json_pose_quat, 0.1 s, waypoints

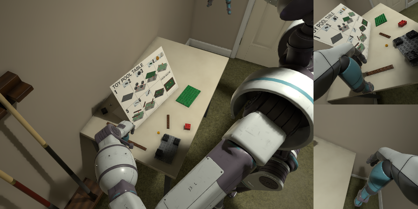R 604 -573 1112, 0 0 -100, 100 0 0, 119, tips 21 -14 152, 30 130 154, 6 130 155. L 530 355 822, 1 0 -100, -42 91 -1, 75, tips 21 -10 153, 30 -106 154, 6 -106 154. Camera 47 690 1866, 39 -46 -80, -77 -64 0
{"right": {"position": [0.604, -0.573, 1.112], "rotation": [0.000, -0.707, -0.707, 0.000], "gripper": 0.119, "thumb": [0.021, -0.014, 0.152], "index": [0.030, 0.130, 0.154], "middle": [0.006, 0.130, 0.155]}, "left": {"position": [0.530, 0.355, 0.822], "rotation": [0.003, -0.216, 0.976, -0.003], "gripper": 0.075, "thumb": [0.021, -0.010, 0.153], "index": [0.030, -0.106, 0.154], "middle": [0.006, -0.106, 0.154]}}

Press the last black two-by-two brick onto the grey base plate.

{"right": {"position": [0.604, -0.572, 1.112], "rotation": [0.001, -0.707, -0.707, 0.000], "thumb": [0.021, -0.013, 0.152]}, "left": {"position": [0.630, 0.387, 0.818], "rotation": [0.032, -0.271, 0.962, 0.006], "gripper": 0.095, "thumb": [0.022, 0.000, 0.153], "index": [0.030, -0.116, 0.154], "middle": [0.006, -0.116, 0.154]}}
